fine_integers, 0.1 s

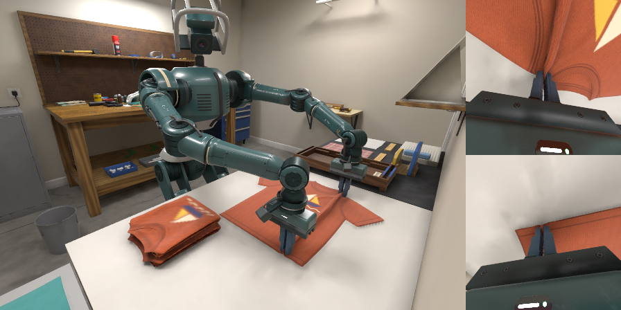R 616 -207 15, 1 1 -100, -100 2 -1, 4. L 618 188 14, 0 0 -100, -100 0 0, 5. Base. Camera 821 -625 430, -65 68 -35, 72 69 1
61560,-20657,1470,-21962,22300,-19,419,61845,18803,1434,-22137,22216,8,526,0,0,0

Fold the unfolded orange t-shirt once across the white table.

61538,-20752,1070,-21983,22330,19,529,61837,18802,1027,-22137,22216,8,0,-17,-3,-2
